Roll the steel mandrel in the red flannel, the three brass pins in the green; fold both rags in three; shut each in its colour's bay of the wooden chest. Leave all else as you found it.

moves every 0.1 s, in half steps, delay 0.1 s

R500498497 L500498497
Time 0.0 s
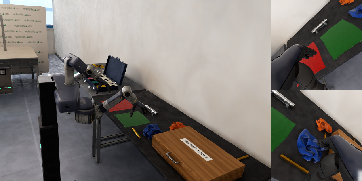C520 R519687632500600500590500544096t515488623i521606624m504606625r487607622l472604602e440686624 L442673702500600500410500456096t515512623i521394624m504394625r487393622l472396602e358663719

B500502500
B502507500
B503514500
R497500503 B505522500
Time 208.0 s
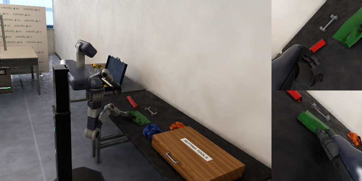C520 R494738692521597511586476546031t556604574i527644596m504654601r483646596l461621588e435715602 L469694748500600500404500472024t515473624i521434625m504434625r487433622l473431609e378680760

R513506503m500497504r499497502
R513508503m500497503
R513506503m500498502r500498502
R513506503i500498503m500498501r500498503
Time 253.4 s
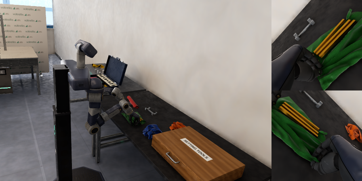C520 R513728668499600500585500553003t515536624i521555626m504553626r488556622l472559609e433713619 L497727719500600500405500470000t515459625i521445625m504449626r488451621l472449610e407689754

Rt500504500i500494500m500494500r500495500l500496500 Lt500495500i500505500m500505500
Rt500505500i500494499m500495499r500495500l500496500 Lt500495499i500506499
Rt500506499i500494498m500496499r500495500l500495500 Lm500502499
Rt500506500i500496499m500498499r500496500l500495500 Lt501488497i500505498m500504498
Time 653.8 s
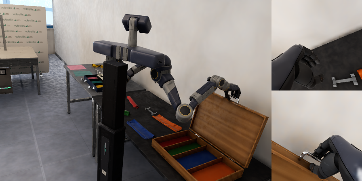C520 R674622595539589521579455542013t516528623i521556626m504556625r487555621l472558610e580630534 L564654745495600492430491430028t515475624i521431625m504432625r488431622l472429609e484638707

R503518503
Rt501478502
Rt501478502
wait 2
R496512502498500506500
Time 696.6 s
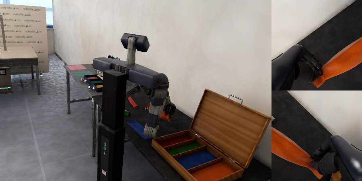C520 R581695663498600504575499566002t517534625i523550626m505551625r487547622l472549609e542693586 L552695703504600496414501448000t516463625i522449626m504450626r488453622l473451609e467690675

hold
R500500500
hold
L498498496
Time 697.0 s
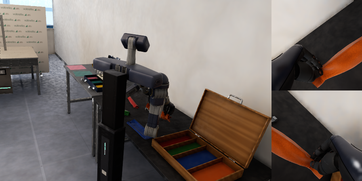C520 R581695663497600504575499566002t517534625i523550626m505551625r487547622l472549609e542693586 L551695703503600496414501448000t516463625i522449626m504450626r488453622l473451609e467690675

hold
R498500496
hold
hold
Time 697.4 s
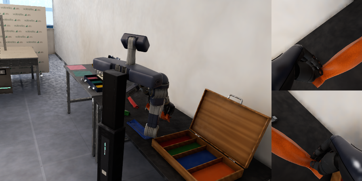C520 R580695663497600504575499566002t517534625i523550626m505551625r487547622l472549609e543693585 L551695703503600496414501448000t516463625i522449626m504450626r488453622l473451609e467690675

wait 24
B500500499
B500499495
B500499489
B500498482
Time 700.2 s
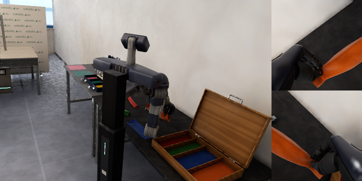C520 R582695661498600504576499565002t517534625i523550626m505551625r487547622l472549609e542693584 L553695702503600496414501450000t516463625i522449626m504450626r488453622l473451609e468690675

B500497474
B500496467
B500496461
B499495454
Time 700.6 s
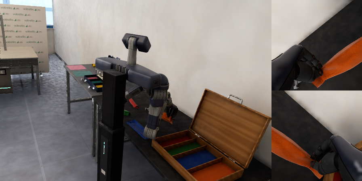C520 R588695651498600504582499557002t516534625i523550626m505551625r487547622l472549609e541693579 L563695695503600495409501458000t516463625i522449626m504450626r488453622l473451609e476690676

B499494448
B500494443
B500493439
B499492434
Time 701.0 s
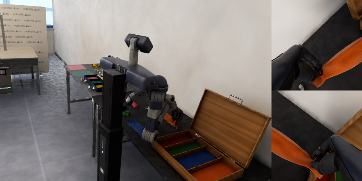C520 R595695635499600505590499544002t516534625i523550626m505551625r487547622l472549609e539693571 L577695681502600495404501472000t516463625i521449626m504450626r488453622l473451609e487690676

B499492429
B499492426
B499492423
B499491421
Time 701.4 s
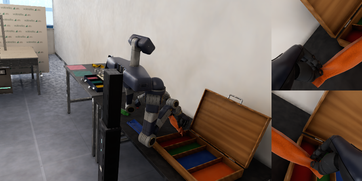C520 R602695605500600505598499521002t515534625i523550626m505551625r487547622l472549609e531693556 L597695655501600495400501497000t517463625i521448626m504450626r488453622l473451609e509690671

B499491419
B499491418
B499491417
B500491418
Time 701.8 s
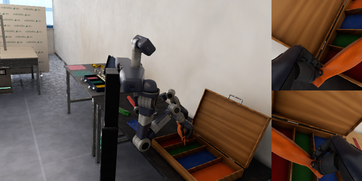C520 R602695575501600505600499495002t515534625i523550626m505552625r487547622l472549609e520693545 L608695624499600495402500522000t517463625i521448626m504450626r488453622l473451609e528690662

B500491419
B499491420
B499491422
B499492425
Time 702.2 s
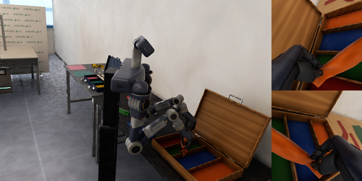C520 R594695546502600504596499471002t514534625i523550626m505552625r487547622l472549609e508693537 L612695592498600495411500545000t517463625i522448626m504450626r488453622l473451609e544690649

B499492428
B499492432
B500493436
Rt504523492 B500494441
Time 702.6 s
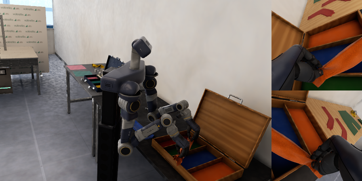C520 R581695523503600504587499451002t513534625i523550626m505552625r487547622l472549609e495693533 L609695564497600496422501563000t517463625i522448626m504450626r488453622l473451609e554690634

B499494447
B499494453
B500495458
Rm500493497 B500496464
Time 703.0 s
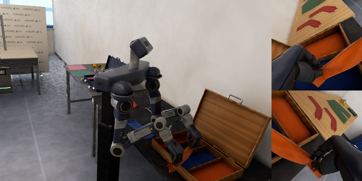C520 R571695510504600504580499440002t513534625i523550625m505552625r487547622l472549609e488693532 L604695547497600496432501573000t517463625i522448626m504451626r488453622l473451609e558690625

B500497472
B500498479
B500499486
B500499493
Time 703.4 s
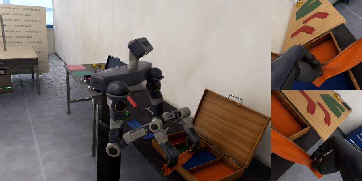C520 R564695503504600503575499434002t513534625i523550625m504552626r487547622l472549609e482693532 L600695537496600496438501579000t517463625i522448626m504451626r488453622l473451609e561690618

hold
hold
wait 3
L500498500
R507498501 L508498500
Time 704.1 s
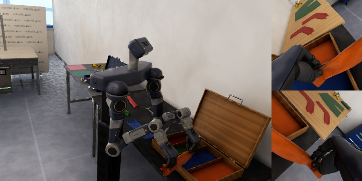C520 R563695503504600503575499433002t513534625i523550625m504552626r487547622l472549609e482693531 L600695537496600496438501579000t517463625i522448626m504451626r488453622l473451609e562690617

R520498502500502500500 L521498500500502500500
R533500502500504500500 L537500498500504500500
R540500503500506500500 L549500496500506500500
R543498503500506500500 L552498496500506500500
